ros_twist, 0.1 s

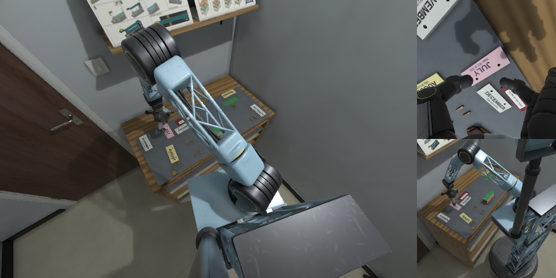R 683 320 884, 0 0 -100, 92 -39 0, 54, tips 0 -40 163, 30 125 157, 0 37 164, -30 124 157. Base. Camera 4 185 1736, 48 -14 -86, -28 -96 0

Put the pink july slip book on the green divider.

twist: {linear: {x: 0.015, y: -0.007, z: -0.001}, angular: {x: 0.01, y: 0.01, z: -1.71}}
gripper: {position: 0.054}
thumb: {thumb_x: 0.000, thumb_y: 0.000, thumb_z: 0.000}
index: {index_x: 0.000, index_y: 0.000, index_z: 0.000}
middle: {middle_x: 0.000, middle_y: 0.000, middle_z: 0.000}
ring: {ring_x: 0.000, ring_y: 0.000, ring_z: 0.000}
cmd_vel: {linear: {x: 0.000, y: 0.000}, angular: {z: 0.00}}
